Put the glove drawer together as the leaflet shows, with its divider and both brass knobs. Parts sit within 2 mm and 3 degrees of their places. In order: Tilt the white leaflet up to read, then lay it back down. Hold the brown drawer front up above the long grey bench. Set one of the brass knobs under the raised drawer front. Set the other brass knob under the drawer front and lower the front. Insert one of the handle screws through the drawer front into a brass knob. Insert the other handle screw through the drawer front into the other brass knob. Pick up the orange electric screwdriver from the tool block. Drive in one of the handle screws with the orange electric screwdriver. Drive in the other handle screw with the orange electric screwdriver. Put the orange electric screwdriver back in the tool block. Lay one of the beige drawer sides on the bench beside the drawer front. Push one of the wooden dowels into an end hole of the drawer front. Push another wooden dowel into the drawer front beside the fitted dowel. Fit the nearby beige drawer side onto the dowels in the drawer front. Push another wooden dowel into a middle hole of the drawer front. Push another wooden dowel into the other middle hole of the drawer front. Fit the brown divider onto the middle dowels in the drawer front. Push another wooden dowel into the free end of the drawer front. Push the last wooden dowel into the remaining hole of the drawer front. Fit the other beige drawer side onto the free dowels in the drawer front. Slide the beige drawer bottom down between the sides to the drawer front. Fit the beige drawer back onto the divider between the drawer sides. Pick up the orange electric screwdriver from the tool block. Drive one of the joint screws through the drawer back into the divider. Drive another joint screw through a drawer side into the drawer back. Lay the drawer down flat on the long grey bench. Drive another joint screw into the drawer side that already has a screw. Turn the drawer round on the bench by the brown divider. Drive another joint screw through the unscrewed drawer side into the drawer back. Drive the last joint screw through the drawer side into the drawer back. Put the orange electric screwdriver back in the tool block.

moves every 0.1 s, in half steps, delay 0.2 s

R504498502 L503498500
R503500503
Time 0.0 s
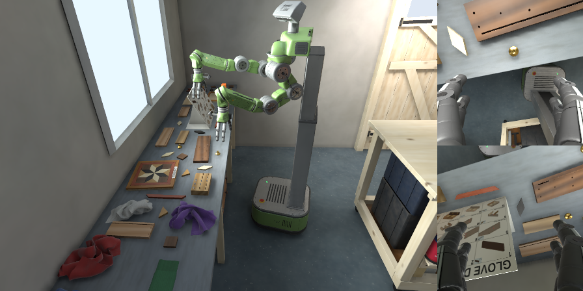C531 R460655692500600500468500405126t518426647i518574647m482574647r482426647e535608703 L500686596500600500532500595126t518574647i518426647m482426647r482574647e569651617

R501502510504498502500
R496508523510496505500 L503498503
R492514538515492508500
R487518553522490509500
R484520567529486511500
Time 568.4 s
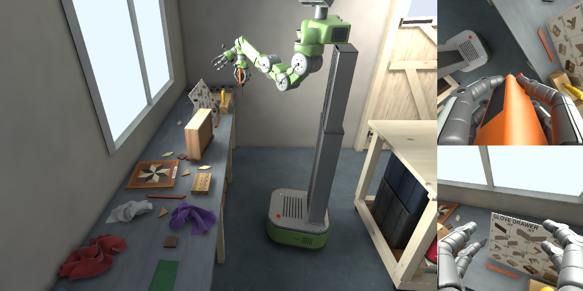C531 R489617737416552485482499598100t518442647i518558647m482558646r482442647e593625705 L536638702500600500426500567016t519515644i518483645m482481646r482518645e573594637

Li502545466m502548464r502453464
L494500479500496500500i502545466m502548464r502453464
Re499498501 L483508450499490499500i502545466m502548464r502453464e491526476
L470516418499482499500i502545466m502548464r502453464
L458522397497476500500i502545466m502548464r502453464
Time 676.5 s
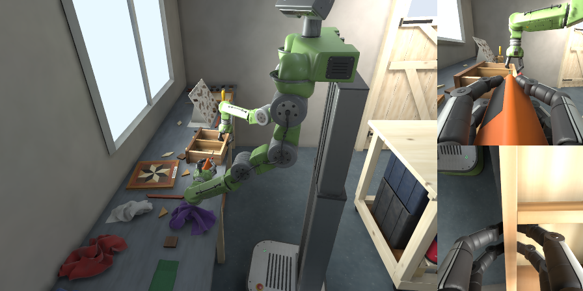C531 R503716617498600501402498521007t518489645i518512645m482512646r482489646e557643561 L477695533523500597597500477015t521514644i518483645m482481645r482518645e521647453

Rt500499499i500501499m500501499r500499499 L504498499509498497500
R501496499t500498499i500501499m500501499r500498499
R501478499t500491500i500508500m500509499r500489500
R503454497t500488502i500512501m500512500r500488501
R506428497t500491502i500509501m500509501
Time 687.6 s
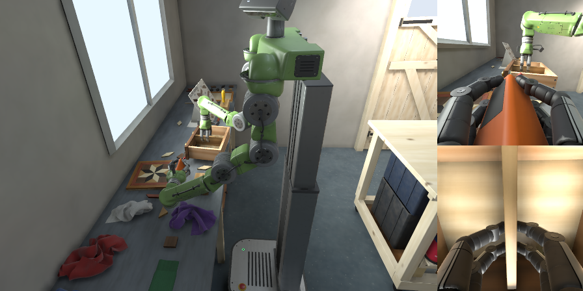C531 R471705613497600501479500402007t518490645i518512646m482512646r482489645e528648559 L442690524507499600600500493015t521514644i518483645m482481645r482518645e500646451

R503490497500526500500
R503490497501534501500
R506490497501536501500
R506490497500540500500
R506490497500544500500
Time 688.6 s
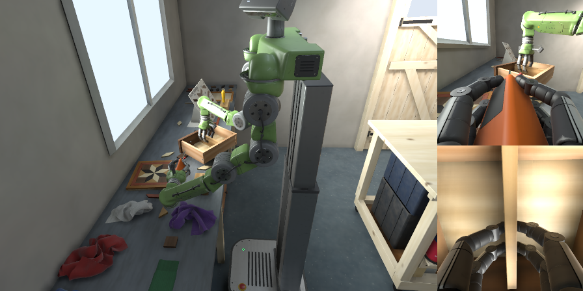C531 R472705614499600502427500432007t518490645i518512646m482512646r482490645e528646558 L442690524507499600600500493015t521514644i518483645m482481645r482518645e500646451

R506490497500562500500
R504490499500564500500
R506490497501564501500
R504488499501564501500
R506490497500566500500
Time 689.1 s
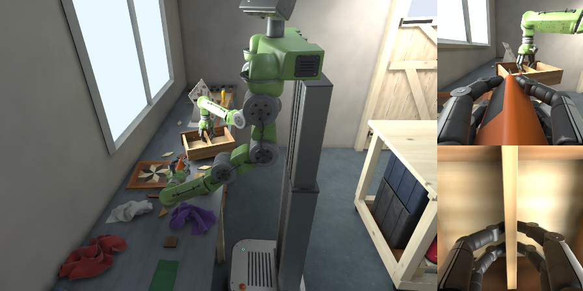C531 R472705614500600503402501480007t518490645i518512646m482512646r482490645e528644558 L442690524507499600600500493015t521514644i518483645m482481645r482518645e500646451

R504490499500566500500e496496504
R504490499500566500500
R504488499501566501500
R507488499501566501500
R507490499500564500500
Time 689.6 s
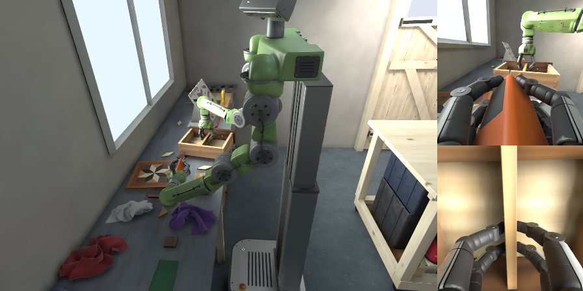C531 R473705614502600502407501538007t518490645i518512646m482512646r482490645e528643558 L443690524507499600600500493015t521514644i518483645m482481645r482518645e501646451

R504490499500562500500
R504490499501560501500
R506490497501558501500
R506490497500554500500
R504488499500552500500
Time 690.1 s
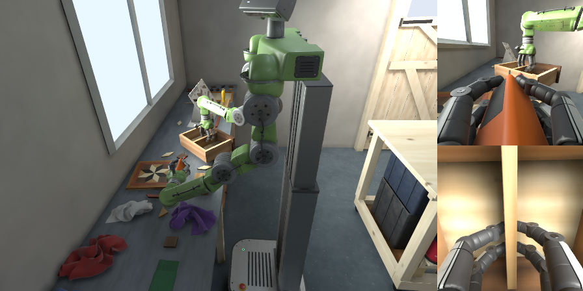C531 R474705615503600502442500582007t518490645i518512646m482512646r482490645e527640559 L442690524507499600600500493015t521514644i518483645m482481645r482518645e501646451

R504490499500548500500
R504490499501546501500
R506490497500542500500
R504488499500538500500
R503488497501534501500
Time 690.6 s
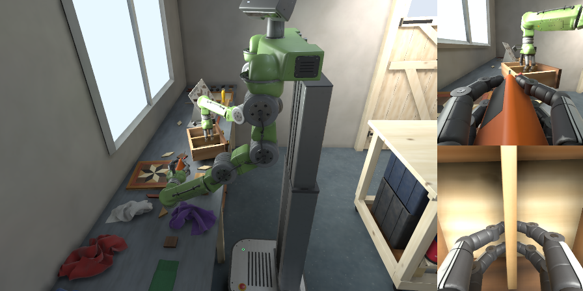C531 R475705615503600500483500599007t518490645i518512646m482512646r482490645e527638560 L442690524507499600600500493015t521514644i518483645m482481645r482518645e501646451

R503490497501530501500
R503490497500518500500
hold
hold
hold
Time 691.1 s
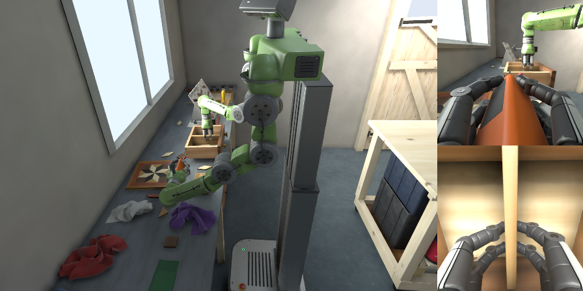C531 R475705615503600499508501600007t518490645i518512646m482512646r482489645e527637560 L443690524507499600600500493015t521514644i518483645m482481645r482518645e501646451

hold
hold
hold
hold
hold
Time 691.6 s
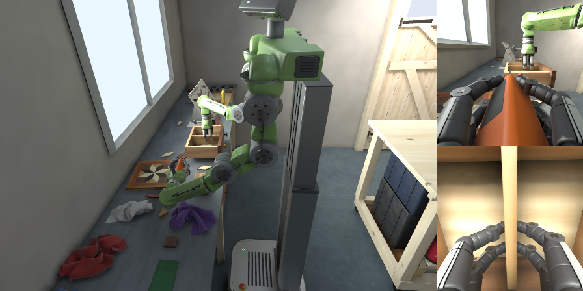C531 R475705615503600499508501600007t518490645i518512646m482512646r482490645e527637560 L442690524507499600600500493015t521514644i518483645m482481645r482518645e501646451

R503502497503500500500
R503516497504500499500
R504524496
R502522496503500500500
R503514497
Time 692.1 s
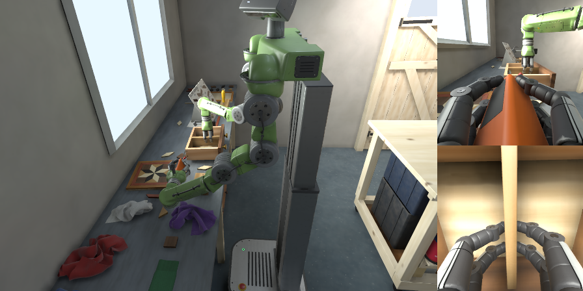C531 R475708615504600500508499600007t518490645i518512646m482512646r482490645e527638560 L443690524507499600600500493015t521514644i518483645m482481645r482518645e501646451

R503506497
R503500497
R503500497
hold
hold
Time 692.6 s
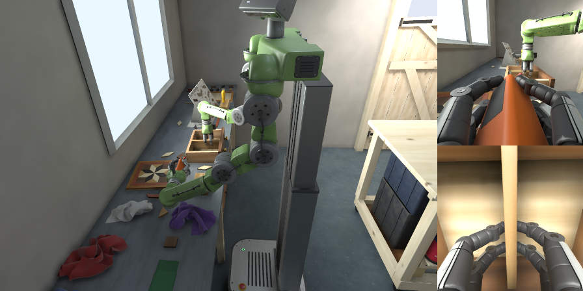C531 R475713615504600501507498600007t518490645i518512646m482512646r482490645e527640560 L443689524507499600600500493015t521514644i518483645m482481645r482518645e501646451

hold
R501490499
hold
hold
hold
R503488497
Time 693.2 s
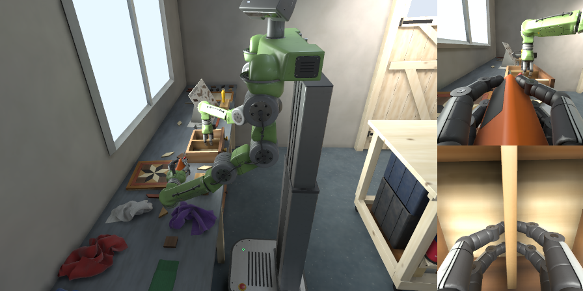C531 R475713615504600501508499600007t518490645i518512646m482512646r482490645e527640560 L442690524507499600600500493015t521514644i518483645m482481645r482518645e500646451

hold
Rt501534477i500452459
hold
Rt500533478i500453462m500453463r500545464
R502498496t500517492i500473486m500474487r500525487 L507492496496506507500
Rt499500500i500499500m500499500r500501500 L511486495487514515500
Rt500499500i500501500m500501500r500499500 L514478495479522525500
Rt500499499i500501499m500501499 L519474494473528533500
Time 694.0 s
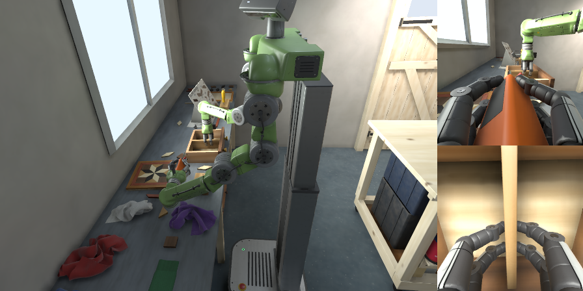C531 R475713615504600501508498600007t518489645i518513646m482512646r482489646e527640560 L443689524509500600600501491015t521514644i518483645m482481645r482518645e501646451

R503500497t500499499i500501499m500501499r500499499 L520470495469532537500
Rt500497499i500502499m500502499r500498499 L521470494468536539500
R503488497t500490501i500508500m500508500r500489500 L524468494468538539500
R502472496t500488501i500510500m500510500r500488500 L523470492468538539500
R500448497i500508501m500508501r500490501 L524470494468538539500
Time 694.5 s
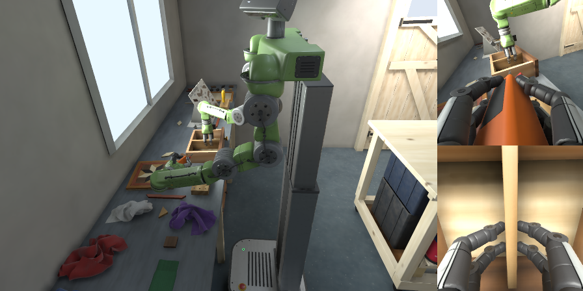C531 R475713615504600501508498600014t518486645i518516646m482516646r482486646e527640560 L448684522529528591590524464015t521514644i518483645m482481645r482518645e501640451

R500428497 L526468495468538539500
R490430501500488500500 L526468495468538539500
R479448506499468499500 L526468495468536539500
R468472513497452497500 L526470495468536539500
R463486519496444498500 L527472497468536539500
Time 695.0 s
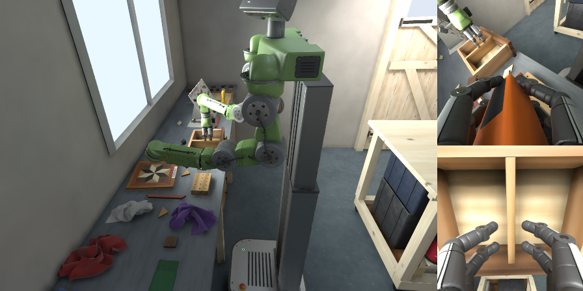C531 R474700615503600502505498600035t518474646i518526647m482525647r482475646e527635559 L454678520539564566562535429015t521514644i518483645m482481645r482519645e503633455

R463496519497440500500 L527476497466536537500
R463498519499438501500e483500514 L527482497466534537500e523496519
R463498516499438501500 L528490495468536539500
R463494516497440500500 L531498495466536537500
R463494516497440500500 L530506494469536534500
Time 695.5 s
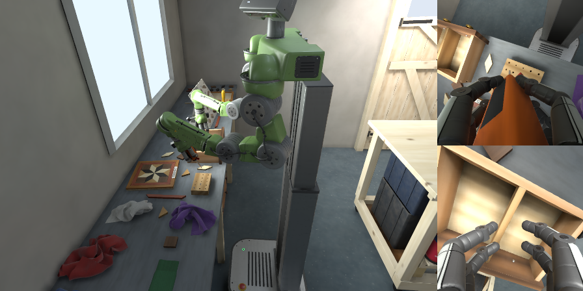C531 R464697620504600501456500590035t518474646i518526647m482526647r482475646e519633566 L460673519528591532524525406015t521514644i518483645m482481645r482519645e508629460

R463498516499440501500 L527518494471532530500
R463498516499440501500 L520530495478524523500
R466498516499438501500 L513538496487514512500
R467500515499440501500 L507534496496506504500
R468502513499446501500
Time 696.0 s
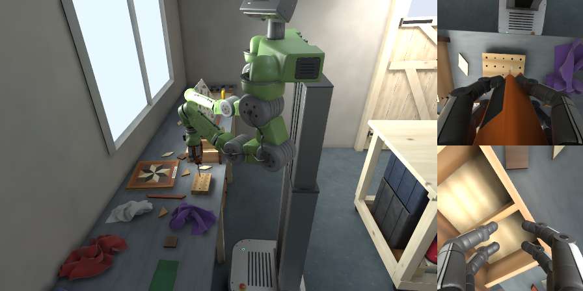C531 R454697624503600501416502554035t518474646i518526647m482526647r482475646e510632573 L465677517504600502492502400015t521514644i518483645m482481645r482518645e515633462

R474504511499454501500
R483502508499464501500
R493500504499478501500
R499498501
hold
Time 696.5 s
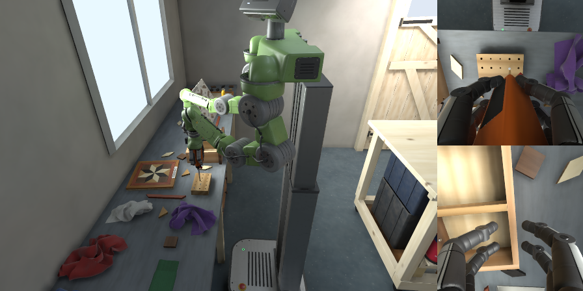C531 R446698628503600500401503512035t518474646i518526647m482526647r482475646e503631578 L466681517502600499489500401015t521514644i518483645m482481645r482518645e516636462

hold
L501498499
hold
Re497488500 L501500499
L501508499
L501516499
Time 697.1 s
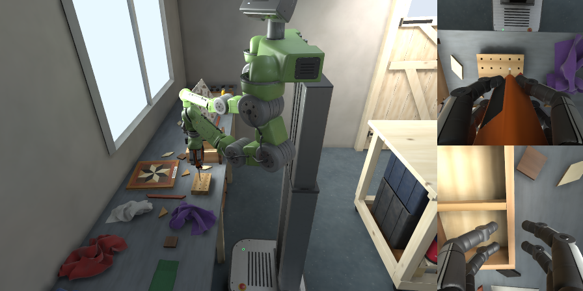C531 R446698629502600500400502508035t518474646i518526647m482526647r482475646e503631578 L466681517502600499489500401015t521514644i518483645m482481645r482518645e516636462

L503516497
L503508497
L502504496
L502502496
L501502499
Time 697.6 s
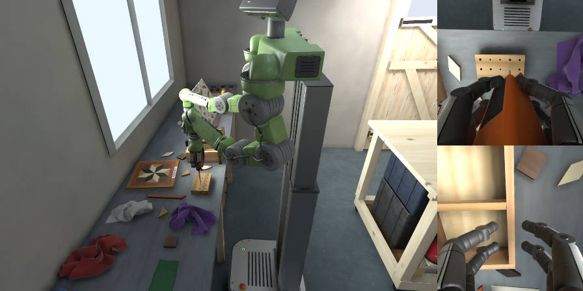C531 R446698629502600500400502508035t518474646i518526647m482526647r482475646e503630578 L466685517502600499489500401015t521514644i518483645m482481645r482518645e517637462

L501502499
L501504499
hold
L503502497
hold
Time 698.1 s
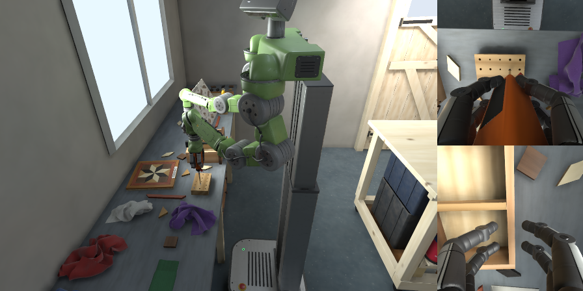C531 R446698629502600500400502508035t518474646i518526647m482526647r482475646e503630578 L466686517502600500489500401015t521514644i518483645m482481645r482518645e517638462

hold
R500524497 Li499545467m499547466r499453467
R499550499501498499500
R500564497 L503498497
R501560499 L503494497
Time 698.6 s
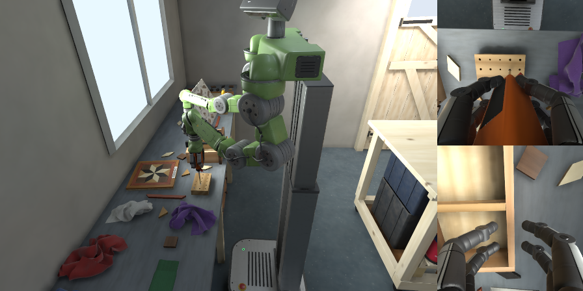C531 R446701628503600499400503508035t518474646i518526647m482526647r482475646e503630578 L466686517502600500489500401015t521514644i518483645m482481645r482518645e517638462

R503552497 L503490497
R504536499 L501486499
R504520496 L501482499
L503478497
L503476497
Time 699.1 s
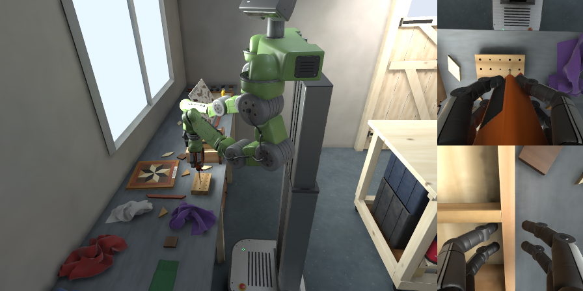C531 R446715629503600500400503507035t518474646i518526647m482526647r482475646e501634579 L466685517502600499489500401015t521514644i518483645m482481645r482518645e517637462

L501474499
L500474497i499545467m499547466r499453467
L500472497i499545467m499547466r499453467
L503470497i499545467m499547466r499453467
L503470497i499545467m499547466r499453467
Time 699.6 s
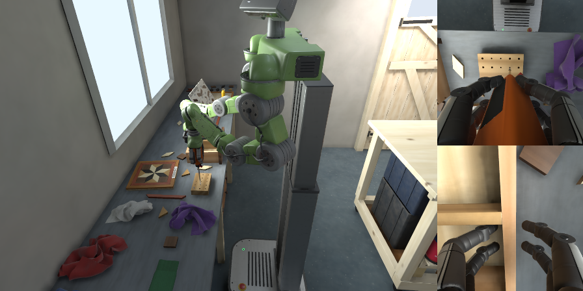C531 R446715628503600500400503507035t518474646i518526647m482526647r482474646e501635579 L466679517502600499489500401015t521514644i518483645m482481645r482518645e516634462

L503480497i499545467m499547466r499453467
Li499545467m499547466r499453467
L501496499i499545467m499547466r499453467
Li499545467m499547466r499453467
Rt500502500i500497500m500497500r500502500 Li499545467m499547466r499453467
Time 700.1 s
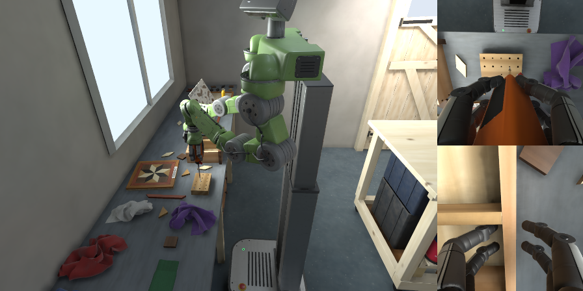C531 R446715628503600500400503507035t518474646i518526647m482526647r482474646e501635579 L466675517502600499489500401015t521514644i518483645m482481645r482518645e516631462

Rt500504500i500495500m500495500r500505500 Li499545467m499547466r499453467
Ri500495500m500495500 Li499545467m499547466r499453467
Rt500504500i500495500m500495500r500505500 Li499545467m499547466r499453467
Rt500504500i500495500m500495500r500504500 Li499545467m499547466r499453467
Ri500495500m500495500r500504500 Li499545467m499547466r499453467
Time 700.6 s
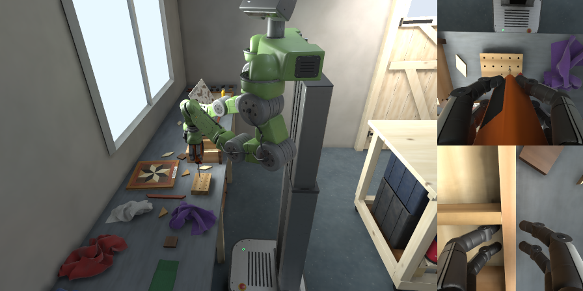C531 R446715628503600500400503507027t518478646i518521647m482521647r482479646e501635579 L466675517502600499489500401015t521514644i518483645m482481645r482518645e516631463

Rt500504501i500495500m500495500r500504500 Li499545467m499547466r499453467
Rt500504501i500495500m500495500r500504500 Li499545467m499547466r499453467
Rt500504500i500495500m500495500r500504500 Li499545467m499547466r499453467
Rt500506500i500495500m500495500r500505500 Li499545467m499547466r499453467
Rt500506500i500499500m500499500r500505500 Li499545467m499547466r499453467
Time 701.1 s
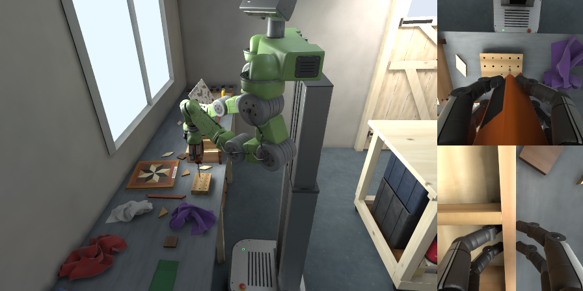C531 R446715628503600500400503507014t518484647i518514647m482514647r482485646e501635579 L466675517502600499489500401015t521514644i518483645m482481645r482518645e516631463

Rt500508497i500488495m500488495r500511496 Li499545467m499547466r499453467
Rt500522487i500467480m500467480r500531482 Li499545467m499547466r499453467
R501498499t500532478i500454464m500454464r500543467 Li499545467m499547466r499453467
Rt500530480i500456467m500456467r500541470 Li499545467m499547466r499453467
Rt500533477i500453462m500453461r500545464 Li499545467m499547466r499453467
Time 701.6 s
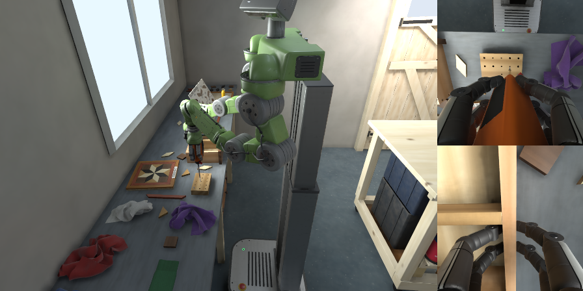C531 R446716628503600500400503507008t518488646i518512646m482512646r482488646e501635579 L466675517502600499489500401015t521514644i518483645m482481645r482518645e516631463

Rt500534476i500452460m500452460r500546463 Li499545467m499547466r499453467
Rm500451459r500546462 Li499545467m499547466r499453467
Ri500451459 Li499545467m499547466r499453467
Li499545467m499547466r499453467
Li499545467m499547466r499453467
R501492499 Li499545467m499547466r499453467
Li499545467m499547466r499453467
Li499545467m499547466r499453467
R501492499 Li499545467m499547466r499453467
Li499545467m499547466r499453467
Li499545467m499547466r499453467
Li499545467m499547466r499453467
R501492499 Li499545467m499547466r499453467
R501490499500502503500 Li499545467m499547466r499453467
R504484499500502506500 Li499545467m499547466r499453467
R506478497500500508500 Li499545467m499547466r499453467
